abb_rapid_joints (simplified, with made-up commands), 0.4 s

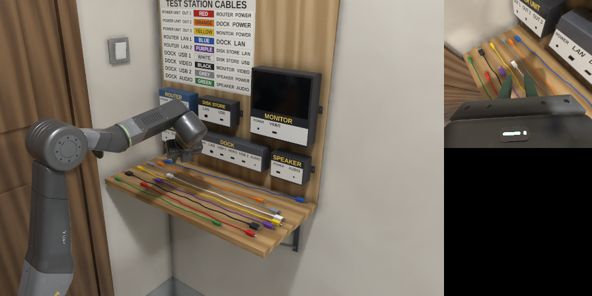R joints 1 23 61 40 74 -65, 629 78 913, 37 62 -70, 86 -51 1, 25. Torso joints 125. Base. Camera -201 -777 1426, 72 58 -37, 63 -78 0
MoveAbsJ [1.1,22.5,61.1,40.4,73.7,-64.8], v10, fine, tool0;
g_MoveTo 24.7;
Set_torso [124.6];
Set_base [0.0,0.0,0.0];

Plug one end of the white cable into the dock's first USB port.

MoveAbsJ [0.6,32.2,52.8,44.0,84.1,-77.5], v150, fine, tool0;
